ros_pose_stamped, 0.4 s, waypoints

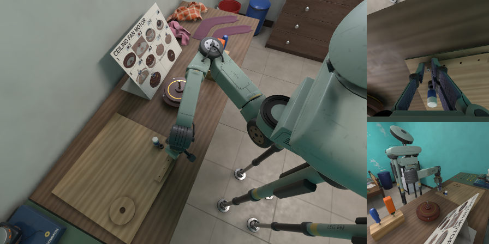R 494 207 820, 17 -2 -99, 9 100 -1, 16. Base. Camera 310 399 1602, 27 -38 -88, -82 -57 -1
pose: {position: {x: 0.4941, y: 0.2072, z: 0.8200}, orientation: {x: 0.043, y: 0.995, z: -0.007, w: 0.086}}
gripper: {position: 0.0161}
base: {forward: 0.0000, left: 0.0000, turn_left: 0.000}

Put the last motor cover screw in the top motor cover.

pose: {position: {x: 0.4940, y: 0.2071, z: 0.8182}, orientation: {x: 0.043, y: 0.995, z: -0.007, w: 0.086}}
gripper: {position: 0.0001}
